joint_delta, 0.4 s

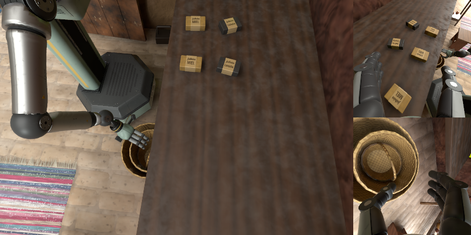R joints 13 70 -98 100 41 -38 89, 317 -461 409, 60 -22 -77, 72 -27 64, 71, tips 0 -45 145, 23 43 147, 0 43 147, -23 43 147. L joints 118 61 -106 120 -36 18 -172, 543 90 946, 30 -73 -61, -92 -40 2, 126, tips 0 76 145, 23 -74 147, 0 -74 147, -23 -74 147. Torso joints 521. Camera 569 -704 1446, -7 36 -93, 99 12 -3

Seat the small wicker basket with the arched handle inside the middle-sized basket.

R501500501498497501502499t500500500i500500500m500500500r500501500
